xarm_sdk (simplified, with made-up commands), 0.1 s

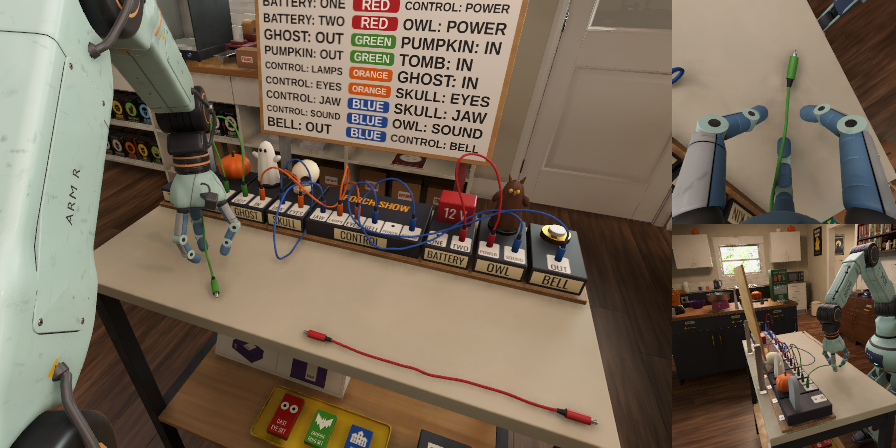R 404 205 45, -21 -13 -97, -42 91 -3, 43, tips 0 -30 147, 26 15 147, -25 15 147. Base. Camera -41 -224 491, 77 30 -56, 36 -93 0
arm.set_servo_cartesian([404.2, 205.3, 45.4, -178.2, -14.0, -155.8])
arm.set_gripper_position(257)
arm.move_thumb(0.0, -29.5, 146.9)
arm.move_index(25.5, 14.7, 146.6)
arm.move_middle(-25.5, 14.8, 146.7)
base.move(0.0, 0.0, 0.0)

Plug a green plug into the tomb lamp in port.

arm.set_servo_cartesian([404.3, 205.1, 75.9, -178.4, -9.0, -159.4])
arm.set_gripper_position(190)
arm.move_thumb(0.0, -25.3, 145.8)
arm.move_index(21.6, 12.8, 145.5)
arm.move_middle(-21.5, 12.1, 145.7)
base.move(0.1, 0.0, 0.0)
